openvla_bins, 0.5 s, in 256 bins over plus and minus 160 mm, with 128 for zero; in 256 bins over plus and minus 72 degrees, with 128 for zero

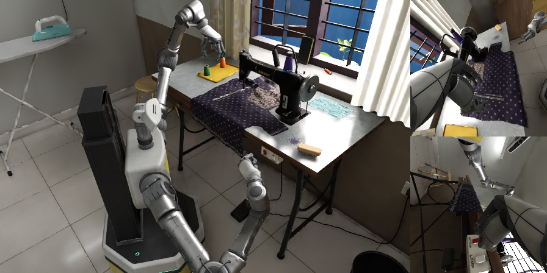R 217 112 1368, 50 -29 82, -72 -66 21, 0, tips 23 48 87, 19 52 134, 6 47 80, -11 44 71. L 32 -401 1537, -4 78 62, -93 -26 26, 50, tips 13 -18 134, 26 -83 135, 7 -84 135, -11 -43 71. Base. Camera 1607, -5 -80 -60

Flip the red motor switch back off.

119 133 122 128 128 128 0 128 128 128 128 128 128 128 128 128 128 128 128 128 128 128 128 128 128 123 128 128 128 128 128 128 128 128 128 128 128 128 128 128 128
